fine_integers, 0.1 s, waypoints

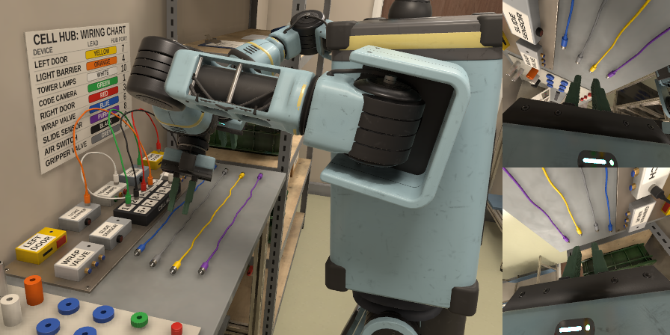R 469 -271 138, 10 -51 -85, 99 9 7, 20. L 403 106 107, -8 54 -84, -92 -37 -15, 20. Base. Camera -64 846 546, 35 -86 -36, -91 -40 6
46918,-27063,13795,18171,19451,-4334,2035,40265,10640,10705,-22356,14345,5204,2035,0,0,0

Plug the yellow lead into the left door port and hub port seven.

45385,-32072,4570,15296,18201,-7069,2035,37399,13746,4544,-18716,15639,8718,2035,-36,11,9
